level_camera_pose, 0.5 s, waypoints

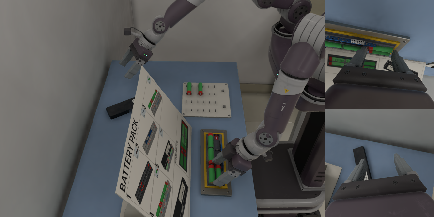R -175 780 1025, -65 73 -23, -33 0 94, 78. L 141 858 586, -54 84 3, -7 -1 -100, 71. Camera 896, -3 70 71, 100 4 0
R456695506435573477467500594078 L535715397446584503493499400071

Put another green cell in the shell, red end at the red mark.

L535710397446584509481499402042
